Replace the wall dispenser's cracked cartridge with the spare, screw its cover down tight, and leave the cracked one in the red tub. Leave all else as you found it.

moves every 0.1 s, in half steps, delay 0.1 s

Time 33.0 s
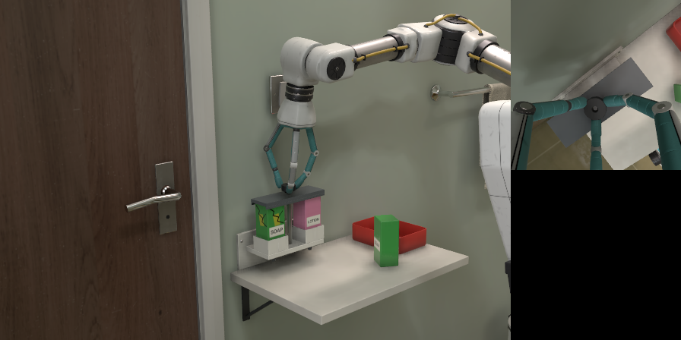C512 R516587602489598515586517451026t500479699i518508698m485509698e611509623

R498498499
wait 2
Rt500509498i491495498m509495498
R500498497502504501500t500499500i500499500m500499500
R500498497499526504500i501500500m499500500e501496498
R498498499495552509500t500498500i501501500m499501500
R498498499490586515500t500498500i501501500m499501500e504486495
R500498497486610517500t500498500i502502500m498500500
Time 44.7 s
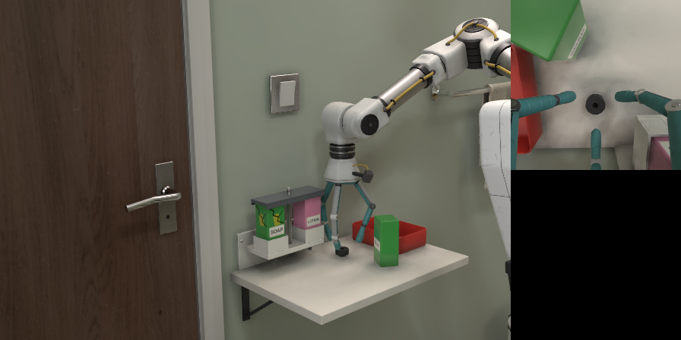C512 R548620617500600500400500492076t500455699i538522699m462522699e631509632

R490370456500554500500
R479374444500562500500
R466380437500566500500e481428451
R446390436500566500500e460432442
R424402441502566501500t500499501e439444435
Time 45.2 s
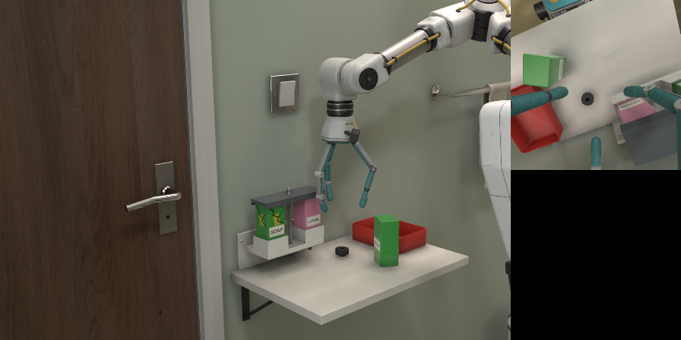C512 R543595607499600501406499534091t500448699i545526699m455526699e629493623

R399424456500566503500e418466436
R382446477500566503500e405488439
R379470500500562503500
R387492512500556503500
R416514517500540503500
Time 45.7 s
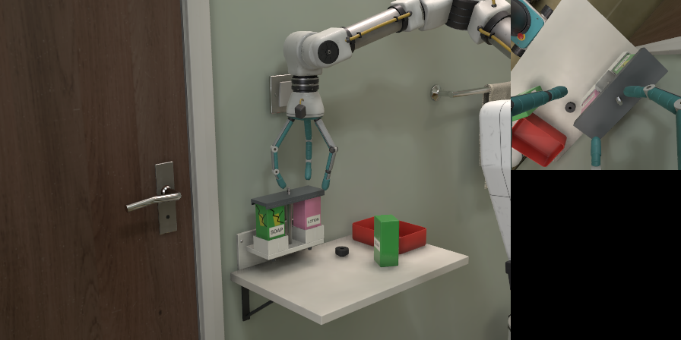C512 R521584603499600502430498572092t500447700i545526699m455526699e611490611

R447530514500524503500
R477538507
R493538502502504501500e483516499
R498528499e490510500
hold
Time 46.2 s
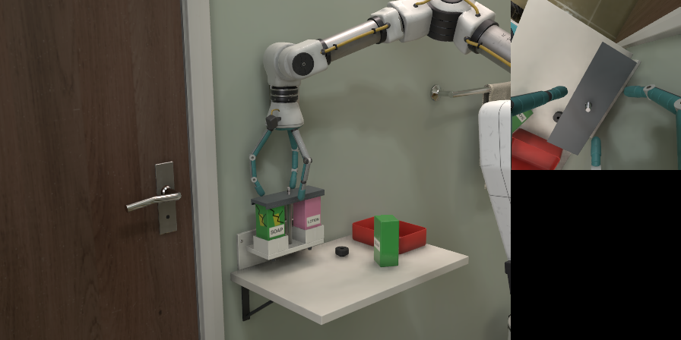C512 R514591605498600502439497579092t500447700i545526699m455526699e605495609

hold
hold
hold
Rt500502500i497499501m503498501
Rt500508500i492496501m507495501
Rt500512500i489494500m510494500
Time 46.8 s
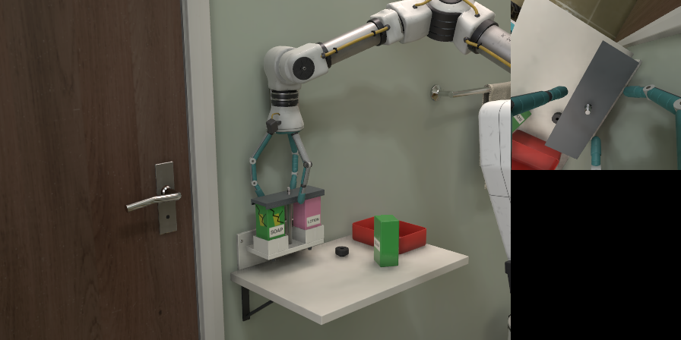C512 R514592605498600502439497579089t500448700i544525700m456525700e604495609

Rt500512500i490494500m510494500
Rt500512500i490494500m511494500
Rt500504499i495496499m505497499
Rt500510497i490492497m510493497
R500496497t500515497i485488496m514489496
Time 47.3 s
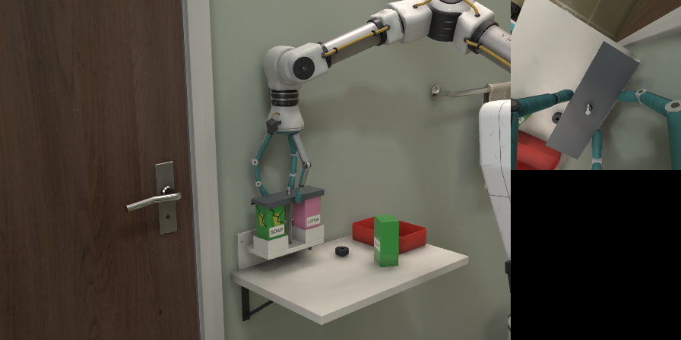C512 R514592605498600502439497579068t500457699i533521700m468521699e604495609

R500478497m512490497
R501460496i490489497m509489498
R501446496t500514498i492489498m507489498
R506446489m506489498
R520462470i493488498m506489498e516476493
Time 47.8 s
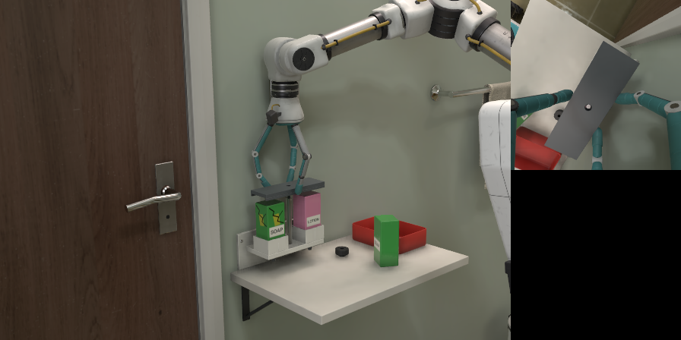C512 R514585605498600502439497579063t500457699i529520699m470519699e606492608

R537482448e525470495
R556512425i494487498m506488498e531466494
R566538412e529470496
R565570416498500499500e515484497
R555594429e498500499
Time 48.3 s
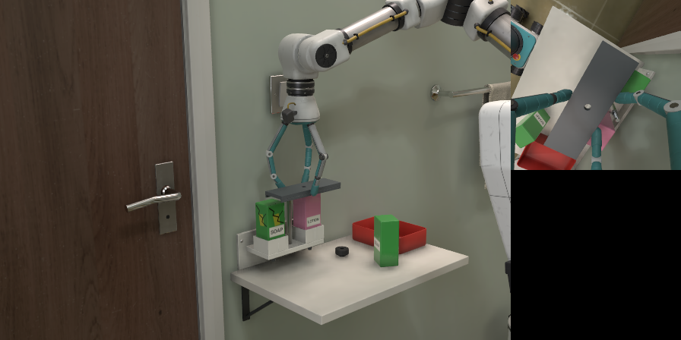C512 R525588591498600503439496579064t500456699i530519699m470518699e611485607

R541616446i495488498m505489498e480518502
R527628460e465532502
R517634475i496487498m504488499e456544503
R510634485
R505622491
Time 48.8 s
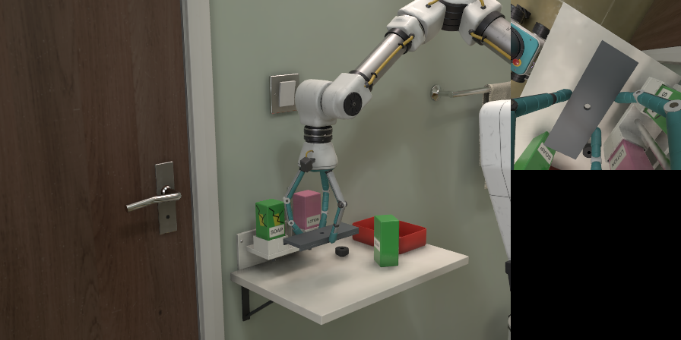C512 R531614584499600502439498579064t500455699i530518699m470518699e605491606

R502606494i496488498m503489498
R501580496
R500558497e474528497
R501532498e484516497
R500514497
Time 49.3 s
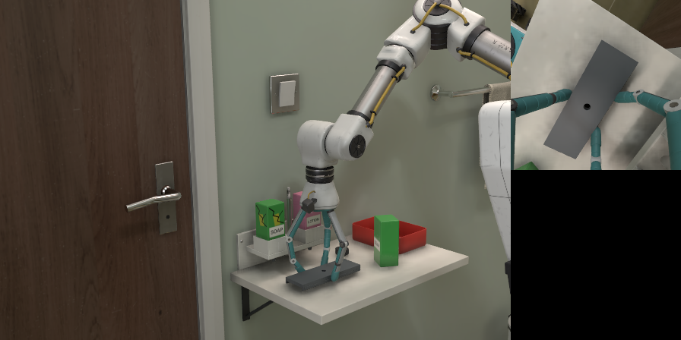C512 R531631583499600502439498579064t500455699i530518699m470518699e599499607

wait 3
Rt500512499i496492499m503493499
Rt500504500i499497500m501497500
Rt500499500i501500500m499500500
Rt500499500i501501500m499501500
Rt500499500i502501500m498501500
R500494497t500498500i503501500m497501500
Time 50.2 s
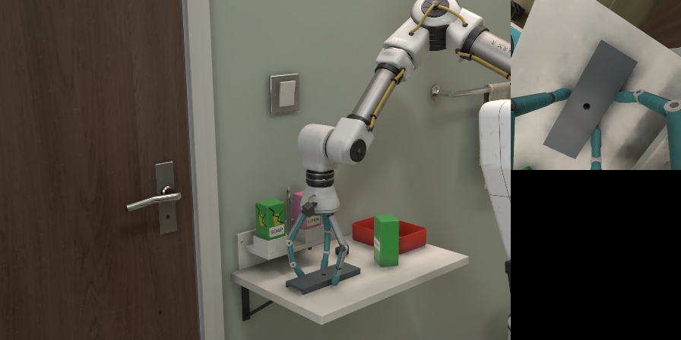C512 R531632583498600502439498579067t500453699i531519699m469519699e598499606

R500476497t500497500i504501500m496501500
R500450497i503501500m497501500
R498414499502494501500t500499500i506503500m494503500
R497388497504486501500t500502500e544450500
R493370499507478503500t500503500e548444495
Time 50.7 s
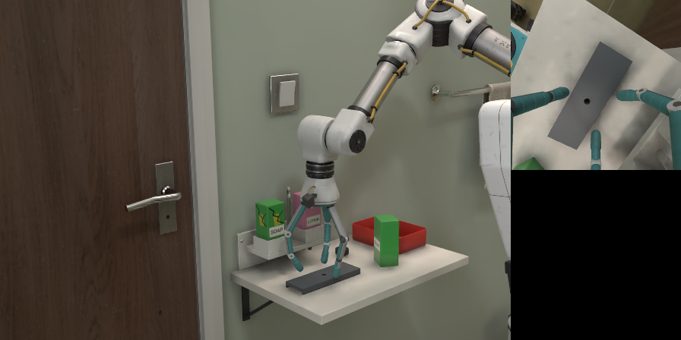C512 R531623583498600502437497578078t500450700i537521699m463521699e603494607

R487362500510472503500t500503500m498501500e546448494
R478362505510468503500t500502500e542456496
R468364510510464503500e532466492
R452372518510464503500e515478491
R435386522512464502500e498494490
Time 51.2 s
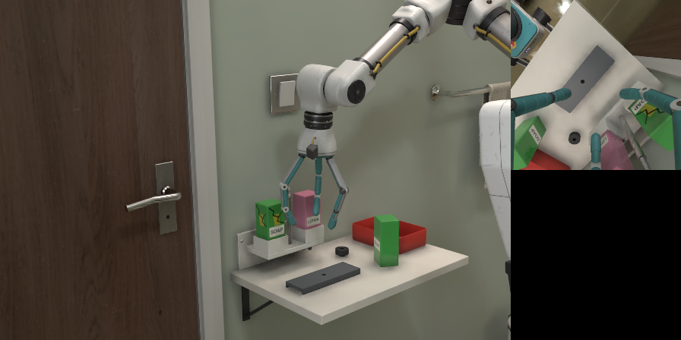C512 R527595585494599508423490563079t500453700i539523699m460523699e611484605

R419416530513466503500e473512489
R409454532513466503500e455528489
R415504532512470502500e445542491
R427540526509476502500e447550498
R453564516506484502500e458546502
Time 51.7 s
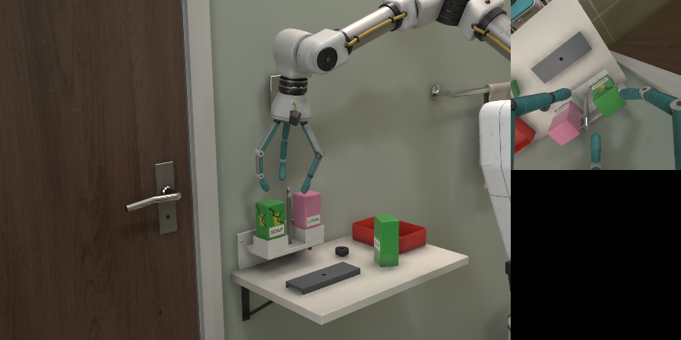C512 R510584592490599514410485541079t500453700i539523699m460523699e603489603

R475568508e471536504
R493560502
R500548497
R500530497
R501516496
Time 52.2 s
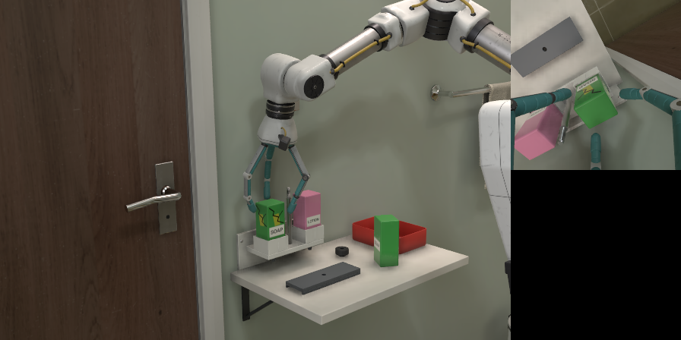C512 R506596594488598515408483536079t500453700i539523699m460523699e599495604

hold
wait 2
R500498500
hold
hold
R500498500
